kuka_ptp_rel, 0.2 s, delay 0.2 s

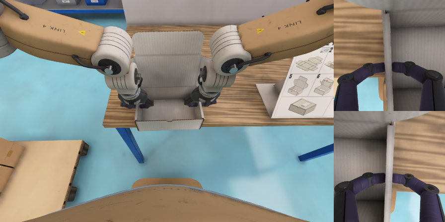R joints 104 8 -121 100 -59 -7 -92, 429 -125 49, 26 0 -97, 4 -100 1, 4, tips 0 -12 129, 0 9 130. L joints 101 6 -116 99 -65 -9 -87, 419 111 50, 25 1 -97, 3 -100 0, 5, tips 0 11 129, 0 -11 130. Torso joints 482. Base. Head 0 57. Camera 93 0 537, 54 0 -84, 0 -100 0

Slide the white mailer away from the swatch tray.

R: PTP_REL {A1 0.17, A2 -1.70, A3 0.66, A4 -1.65, A5 -0.56, A6 1.09, A7 0.32}
R: GRIP(0.0)
L: PTP_REL {A1 0.60, A2 1.84, A3 -0.11, A4 0.86, A5 0.18, A6 0.20, A7 -1.08}
L: GRIP(0.0)
